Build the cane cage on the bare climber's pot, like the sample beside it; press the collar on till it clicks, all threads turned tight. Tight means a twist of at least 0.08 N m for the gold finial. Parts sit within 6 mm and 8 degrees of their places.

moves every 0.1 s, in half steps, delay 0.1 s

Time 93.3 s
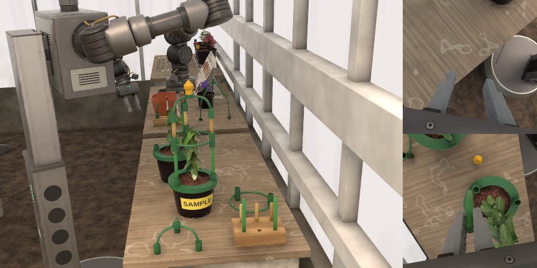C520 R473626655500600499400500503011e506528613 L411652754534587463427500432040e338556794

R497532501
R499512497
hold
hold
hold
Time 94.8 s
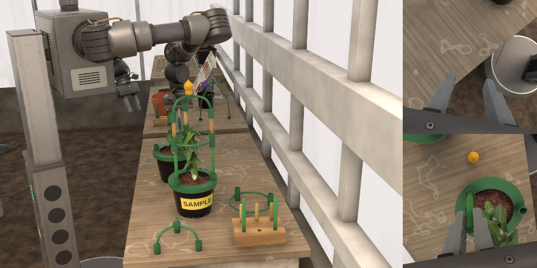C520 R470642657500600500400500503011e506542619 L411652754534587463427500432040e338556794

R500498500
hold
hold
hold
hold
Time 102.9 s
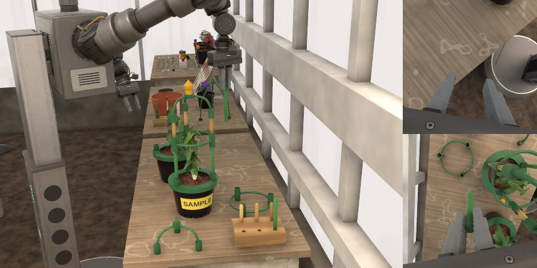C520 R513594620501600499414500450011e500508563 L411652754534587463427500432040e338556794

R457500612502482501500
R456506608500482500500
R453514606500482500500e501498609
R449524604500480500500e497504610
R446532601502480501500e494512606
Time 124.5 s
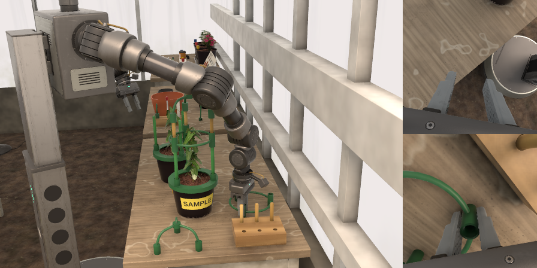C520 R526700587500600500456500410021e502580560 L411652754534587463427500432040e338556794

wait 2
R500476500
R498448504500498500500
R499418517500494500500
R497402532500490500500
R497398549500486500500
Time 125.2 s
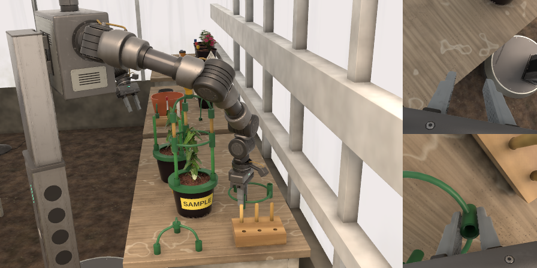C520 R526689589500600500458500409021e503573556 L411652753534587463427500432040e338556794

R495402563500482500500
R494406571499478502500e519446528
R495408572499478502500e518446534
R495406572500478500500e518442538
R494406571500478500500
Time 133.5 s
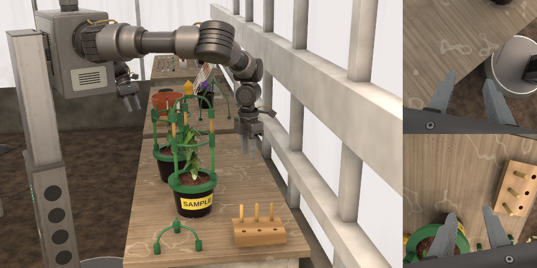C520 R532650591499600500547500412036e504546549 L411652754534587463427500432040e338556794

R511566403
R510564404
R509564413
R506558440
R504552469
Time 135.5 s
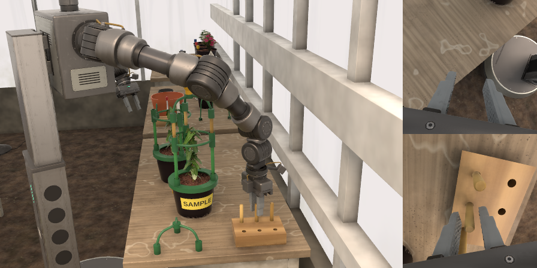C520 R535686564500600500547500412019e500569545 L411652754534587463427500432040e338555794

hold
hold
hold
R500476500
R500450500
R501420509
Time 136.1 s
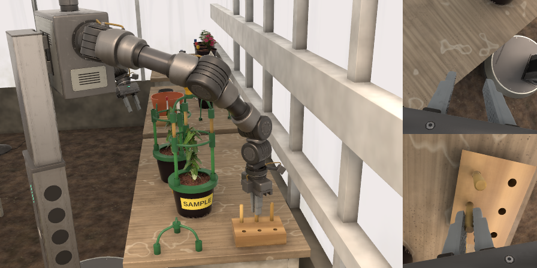C520 R535685564500600500547500412011e499568544 L411652754534587463427500432040e338556794

R498408521e499440478
R493412551
R489426578
R488438595
R492440596
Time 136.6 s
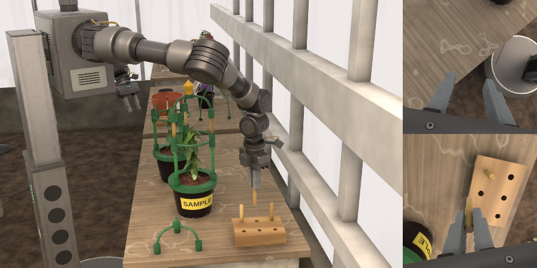C520 R534665573501600500547500412011e499556541 L411652753534587463427500432040e338556794

R489440597
R488440595
R486440594
R486440594e523466558
R480440594e521464563
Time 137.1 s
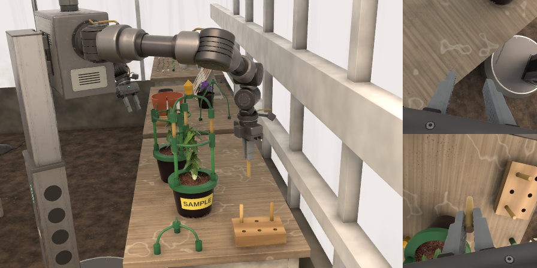C520 R531650597501600500547500412011e505549551 L411652754534587463427500432040e338556794

R473438593
R464440589
R457440586
R448440582e510462559
R441442577e506446563
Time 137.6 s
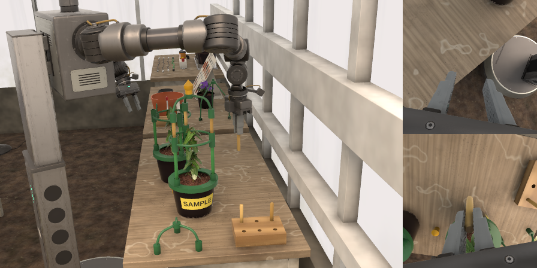C520 R524635620501600500547500412011e509541566 L411652754534587463427500432040e338556794

R432444573e502444566
R424446567e499450558
R418448561e493444562
R414452555e490444563
R411452551e489450563
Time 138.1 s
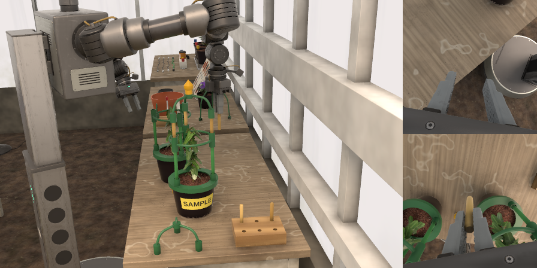C520 R506621638501600500547500412011e510528582 L411652754534587463427500432040e338556794

R409454550e487458562
R407454550
R408456548
R408456548
R414466544
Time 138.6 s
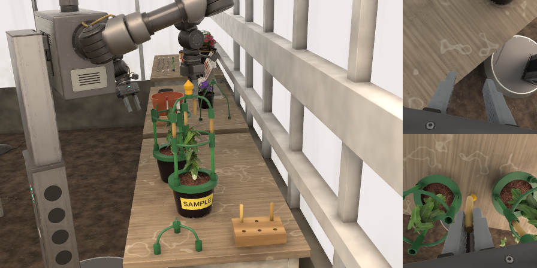C520 R483609651501600500547499412011e506516599 L411652754534587463427500432040e338556794

R441494531
R470522515
R492526503
hold
hold
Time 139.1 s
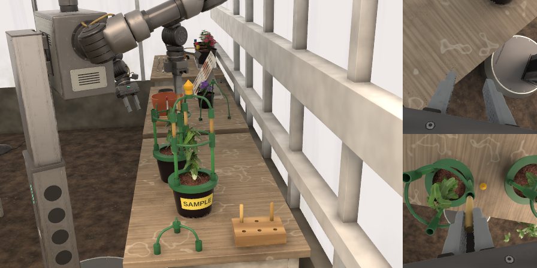C520 R470608657500600500547500412011e503515611 L411652754534587463427500432040e338556794

hold
hold
R498508499
R498516499
R499524497
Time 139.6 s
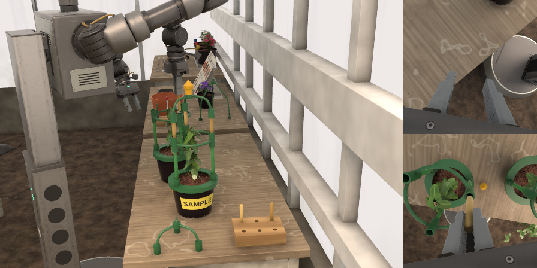C520 R470609657500600500547500412011e503516611 L411652754534587463427500432040e338556794

R501528498
R500530500
R500528500
R500520500
R500514500500502500519e499504506
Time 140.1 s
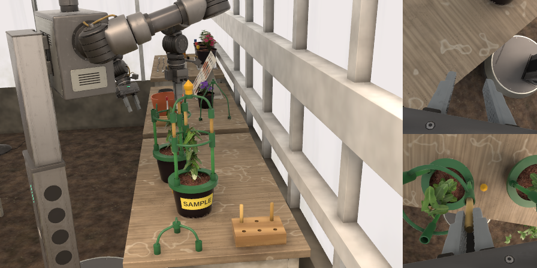C520 R470615657500600500547500412011e504521613 L411652754534587463427500432040e338556794

hold
R500500500500500500500
hold
hold
hold
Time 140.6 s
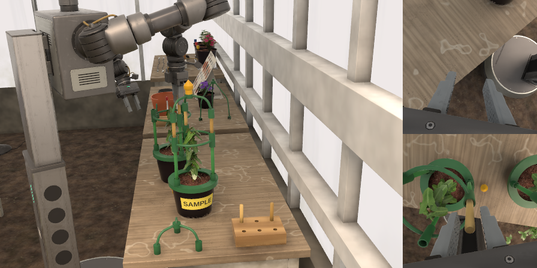C520 R470617657500600500546500411030e504522614 L411652754534587463427500432040e338556794

hold
hold
hold
hold
R500474500
R501446498
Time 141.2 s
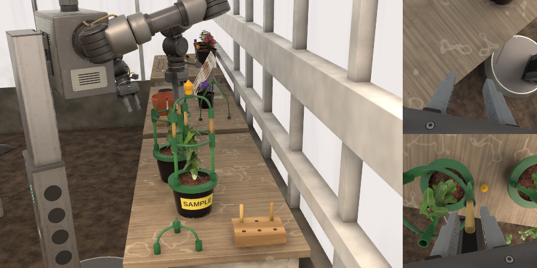C520 R470617657500600500546500411030e504522614 L411652754534587463427500432040e338556794

R503416497500502500500
R511408489499504502506
R542436472500510504500
R572480453499518506500
R592516441499524506500e524524404
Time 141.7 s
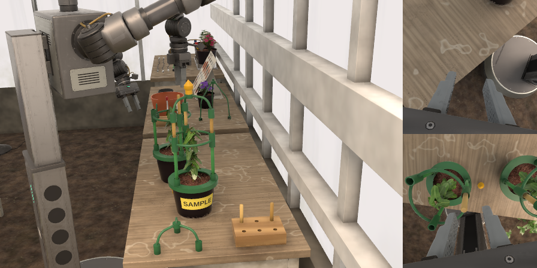C520 R475599654499600500542501409036e502510604 L411652754534586463427500432040e338556794

R598532439501524507500e519532408
R595538440501524507500
R590538441499524506500
R584538440499524506500
R582542435499526506500
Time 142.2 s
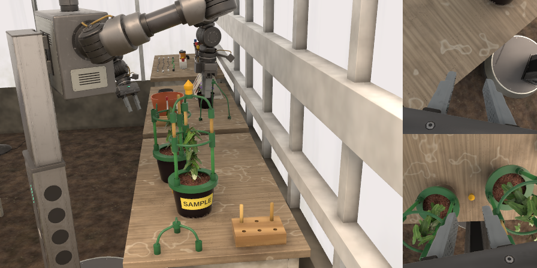C520 R499607639492600501522503402036e507518581 L411652754534587463427500432040e338556794

R575548430499526506500
R570552423499526506500
R559556418501526507500e494538437
R548558418501526507500
R535564413499528506500
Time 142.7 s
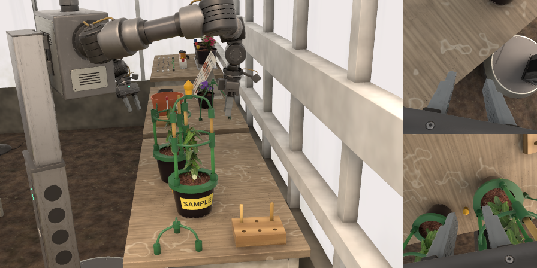C520 R516620620485599504499504400036e507529565 L411652754534587463427500432040e338556794

R527566411499528506500
R516566411499526506500
R511568409499524506500
R503570410499524506500
R500570409501524507500
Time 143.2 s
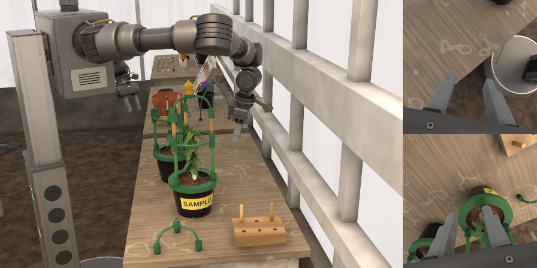C520 R522637597480598508476503403036e504540549 L411652754534587463427500432040e338556794

R498570408501524507500
R498570408499524506500
R499570410499524506500
R498572412499524506500
R501578422500520504500
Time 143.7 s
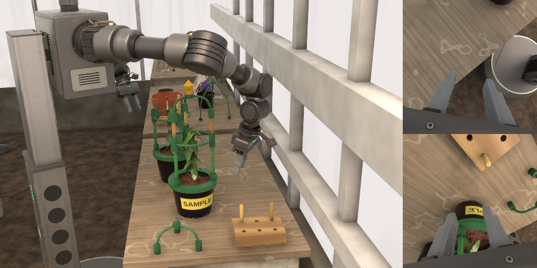C520 R522655575476596513456501410036e498550537 L411652754534587463427500432040e338556794

R500582439500516504500
R500574463499510502500
R501560483
R501534498
R500512500500500500500
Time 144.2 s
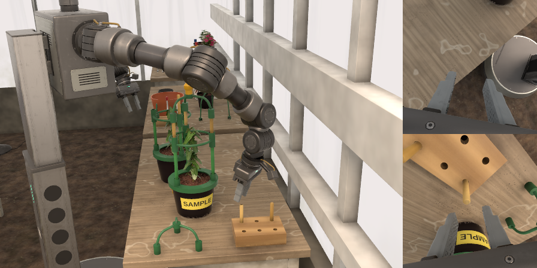C520 R521673563475596515447500415036e497561537 L411652754534587463427500432040e338556794

hold
R498498499
hold
R500508500
R502524501
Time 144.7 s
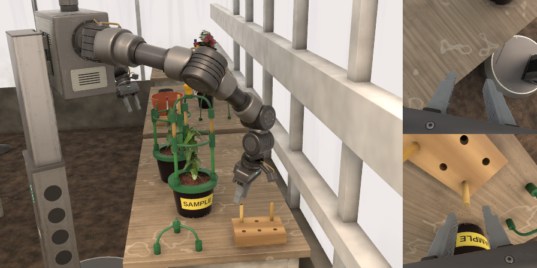C520 R521673563475596515447500415036e497562538 L411652754534587463427500432040e338556794

R502538501
R501546503
R500546500
R500538500
R500526500498500499464
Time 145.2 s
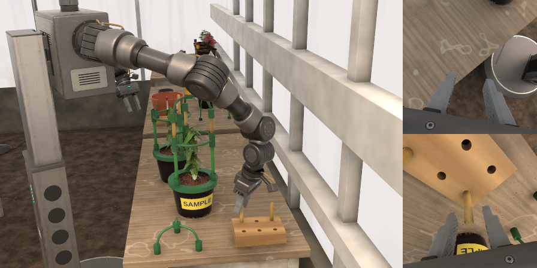C520 R522683564475596515447499415036e498568542 L411652754534587463427500432040e338556794

R499514502
R500506500
R501502498
hold
hold
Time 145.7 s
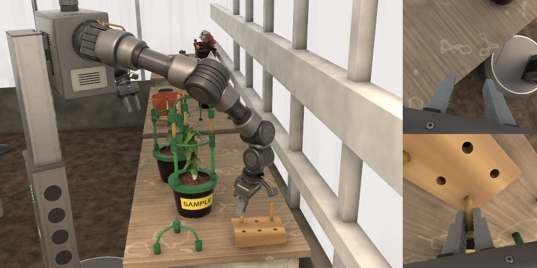C520 R522686564475596515447499415011e499571544 L411652754534587463427500432040e338556794

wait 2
R498476499
R499448502
R502418512
R499406528
R500412561
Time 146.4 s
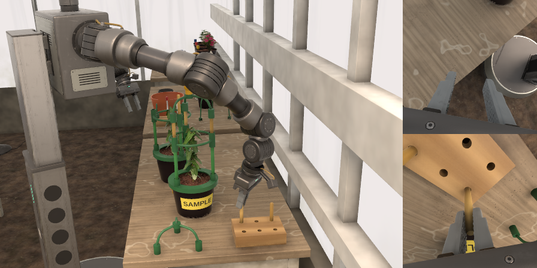C520 R522677564475596514447499415011e498565540 L411652753534587463427500432040e338556794

R502430588e514464517
R506442605e527470540
R506446605
R503444606502500501500
R501444605
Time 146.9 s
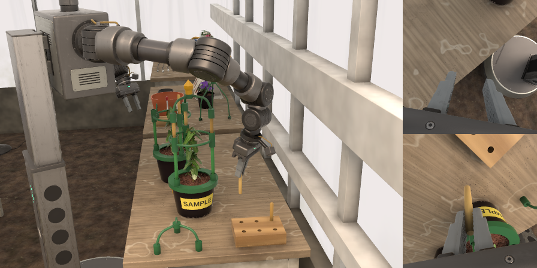C520 R523659585475596514447499415011e501555543 L411652754534587463427500432040e338555794

R504442604
R503444606
R499446604
R492444605e522470566
R485444602
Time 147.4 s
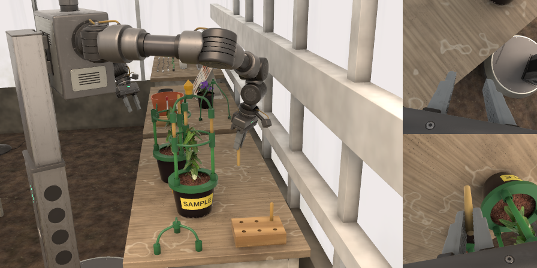C520 R523645611475596515447500415011e507550557 L411652754534587463427500432040e338556794

R478444602
R470446600
R465446598
R457448597
R449450594
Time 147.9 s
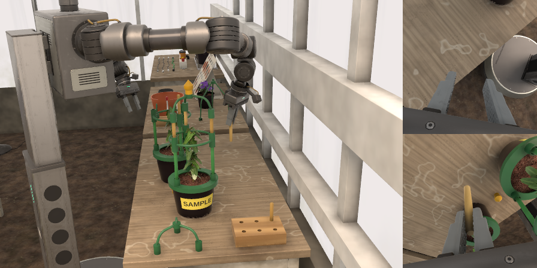C520 R517631637475596515447500415011e511543573 L411652754534587463427500432040e338556794

R440452590e502474566
R435452587e499470563
R427454584
R424458581
R423456578
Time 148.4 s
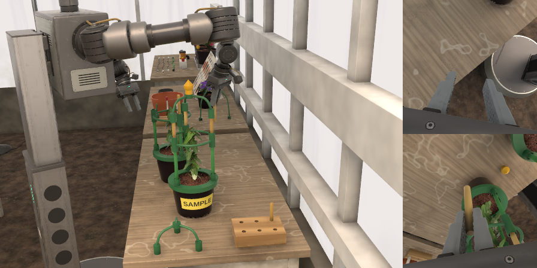C520 R502619660475596515447500415011e511537590 L411652754534587463427500432040e338556794

R421458577
R422458576
R421458577
R421460577
R426468571e474478576
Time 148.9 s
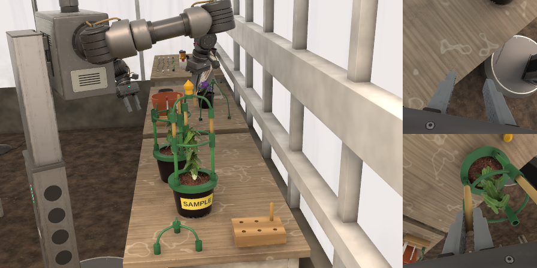C520 R482608679475596515447500415011e508532609 L411652754534587463427500432040e338556794

R448496550e480492557
R474524526
R493528506
hold
hold
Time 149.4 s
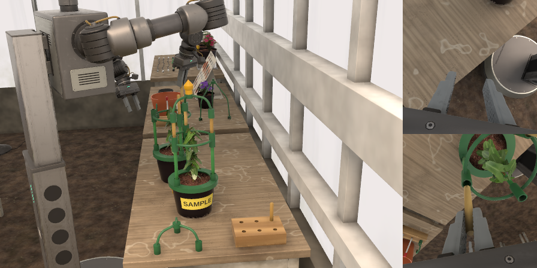C520 R471608690475596515447499415011e504532621 L411652754534587463427500432040e338556794

hold
R497500501
hold
hold
R501508498502500501500
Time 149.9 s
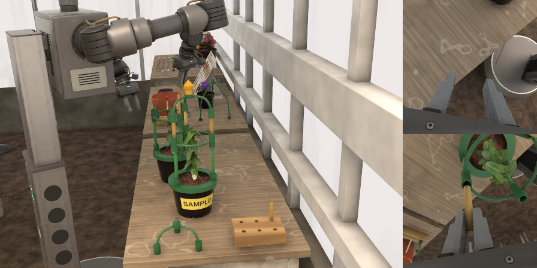C520 R471608690475596515447500415011e504532621 L411652754534587463427500432040e338556794

R498514499
R497522501
R497526501
R498530499
R501530498
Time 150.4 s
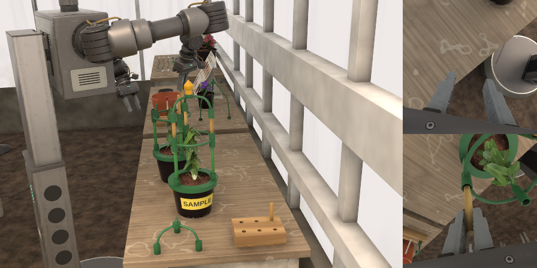C520 R471612690475595516447500415011e505535621 L411652754534587463427500432040e338556794

R501524498
R500514500500502500519
R500504500
R500502500500500500500
hold
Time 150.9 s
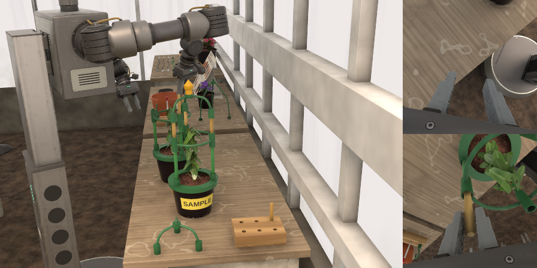C520 R471617690475595516446500416025e505539622 L411652754534587463427500432040e338556794

hold
hold
hold
hold
hold
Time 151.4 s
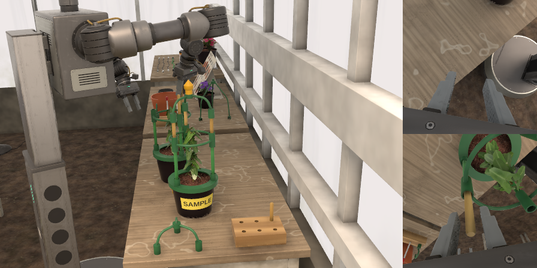C520 R471617690475595516447500415030e505539622 L411652754534587463427500432040e338556794

hold
hold
hold
hold
R506476496
R515452489500500500506
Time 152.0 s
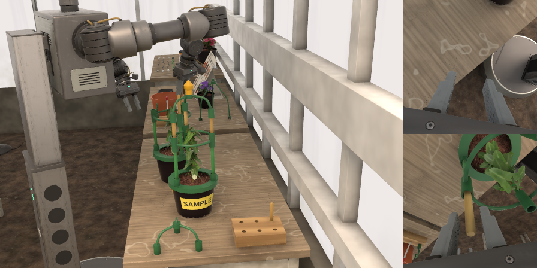C520 R471617690475595516447500415030e505539622 L411652754534587463427500432040e338556794

R527432477500496500500
R540436463501490498500
R554474445502482496500
R565522430501474494500
R570552421501468494500e517512440
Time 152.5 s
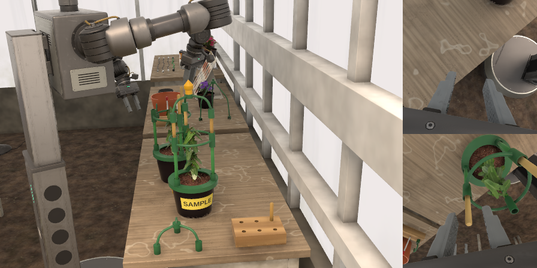C520 R480606681475596514455502411036e507530613 L411652754534587463427500432040e338556794

R570556421501466494500
R569554420501468494500
R569554420501468492500
R569554419501466492500
R569554419501466492500
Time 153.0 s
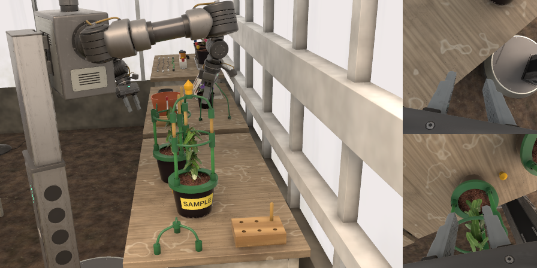C520 R498620662478597509482505402036e510534598 L411652754534587463427500432040e338556794

R569552419501466492500e504512454
R566554415501466492500e502512453
R562552416501466492500e501510451
R560552410501468492500
R558548409501468492500
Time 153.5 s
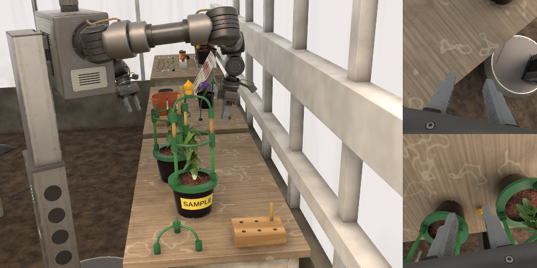C520 R515633640482598504512506401036e511538585 L411652754534587463427500432040e338556794

R554548408501466492500
R551550405501466492500
R549548406501466492500
R546548402501466494500e493530445
R542546401501466494500
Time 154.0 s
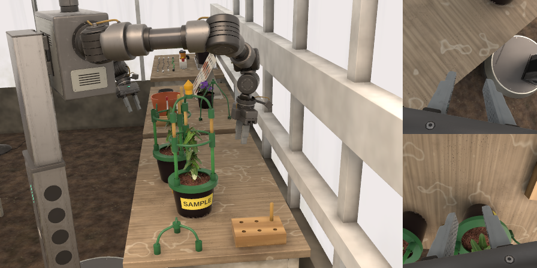C520 R528645617487599501540506409036e511543572 L411652754534587463427500432040e338556794

R540544400503468493500
R539544397503466493500e484528441
R535544397501466492500e485532444
R536544396501466492500e481530446
R535546397501468492500e482532451
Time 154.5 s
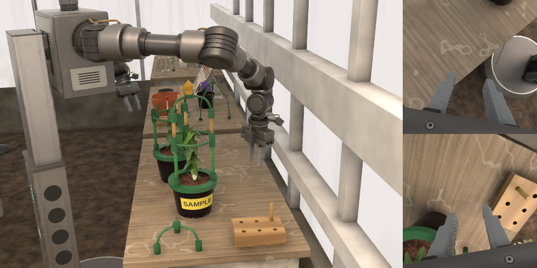C520 R538657591493600499565504424036e507550558 L411652753534587463427500432040e338555794

R538544396501468492500
R536544400501468492500
R533544407501470492500e486532472
R521546435500478496500e488540486
R510544465501488498500e494538499
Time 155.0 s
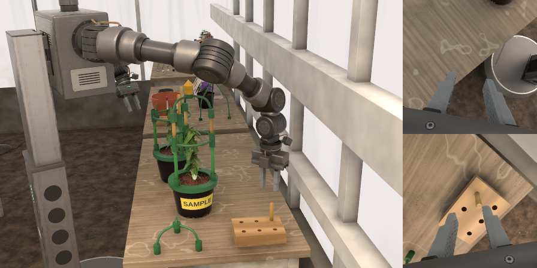C520 R546668567499600500583501444036e503558549 L411652754534587463427500432040e338556794

R504530491501496498500e499520506
Re499504502
hold
hold
hold
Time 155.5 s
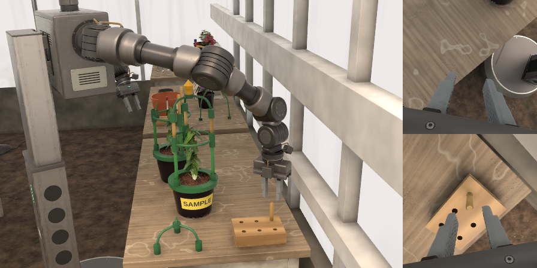C520 R547673564500600500585500447036e503563549 L411652754534587463427500432040e338555794

R500516500
R499534502
R498548504500498500500
R501550503
R500544500
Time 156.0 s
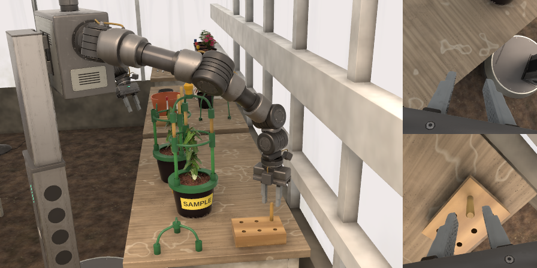C520 R547680564500600500585500447036e503567551 L411652754534587463427500432040e338555794

R500534500501500498464
R500520500
R498510499
hold
R500502500
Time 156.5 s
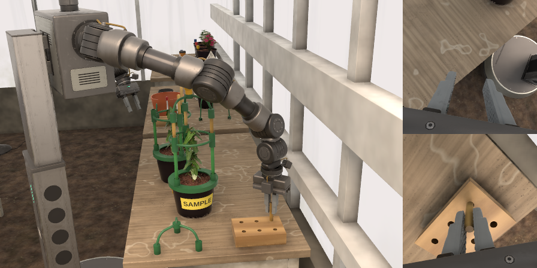C520 R547687564501600500585500448011e503573555 L411652754534587463427500432040e338555794

hold
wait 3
R500476500
R500446500
R500414504
R496398514499498502500
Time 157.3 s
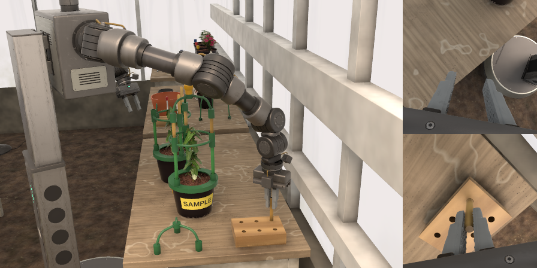C520 R547680564501600500585499448011e503569552 L411652754534587463427500432040e338555794

R492396540499494502500
R485408565499488502500
R483422586499484502500
R482432592500482500500
R483434597500482500500
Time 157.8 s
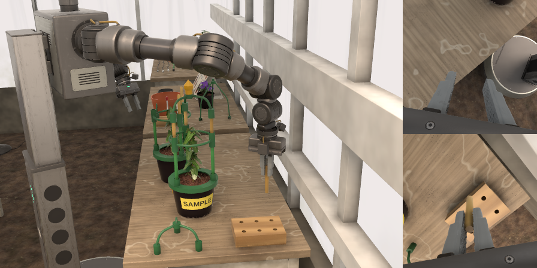C520 R544657578500600500589500455011e503554547 L411652754534587463427500432040e338555794

R481434596499482502500e518460545
R480434598499482502500e520458550
R480436598500482500500e517458551
R479436595500482500500
R480432598500482500500
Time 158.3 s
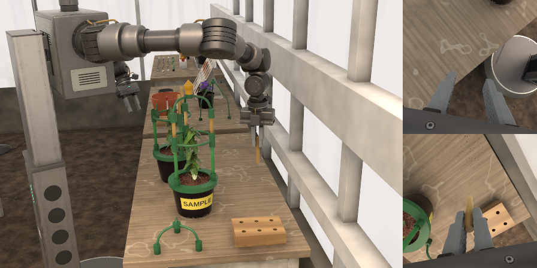C520 R540640603501600500595499470011e507544557 L411652754534587463427500432040e338556794

R480434598499482502500
R480434598499482502500
R476436596500482500500
R470436596502480501500e501448574
R461440592502480501500e495442572
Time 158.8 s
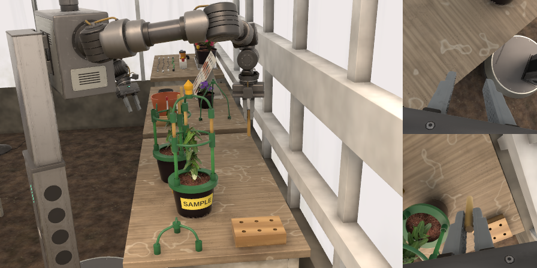C520 R534624628501600500599499486011e510534574 L411652754534587463427500432040e338555794

R452440588500480500500e492446570
R438446584500480500500
R429450581500480500500e487454562
R417458571499478502500e481448559
R408462563499478502500e481454555
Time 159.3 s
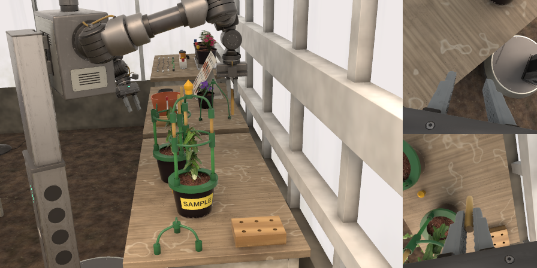C520 R520610649501600500600499503011e508522591 L411652754534587463427500432040e338556794

R399470555499480502500e484470548
R395474549502480501500e483472545
R390482540502480501500e483478545
R386484532502482501500
R387488530499482502500
